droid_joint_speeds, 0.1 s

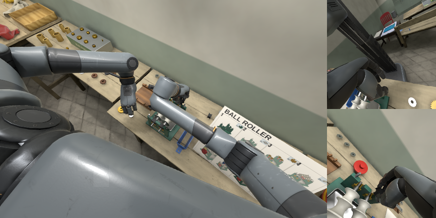R joints 39 -1 -66 76 -2 -100 81, 510 88 952, -6 -21 -98, 97 -25 -1, 13, tips 17 32 123, 25 63 125, 6 62 124, -13 42 56. L joints 40 81 -63 115 110 -84 -117, 361 304 970, 0 1 -100, 89 45 1, 21, tips 17 -28 123, 25 -65 125, 6 -65 125, -13 -40 67. Torso joints 809. Base. Head 22 60. Camera 112 25 1547, 46 18 -87, 37 -93 0

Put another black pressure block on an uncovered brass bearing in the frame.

[0.00, -0.02, -0.01, -0.04, 0.00, 0.02, 0.01, 0.99, 0.000, 0.000, 0.000, 0.000, 0.000, 0.000, 0.000, 0.000, 0.000, 0.000, 0.000, 0.000, 0.00, 0.00, 0.00, 0.00, 0.00, 0.00, -0.01, 0.78, 0.000, 0.000, 0.000, 0.000, 0.000, 0.000, 0.000, 0.000, 0.000, 0.000, 0.000, 0.000, 0.000, 0.000, 0.000, 0.00, 0.00, 0.00]
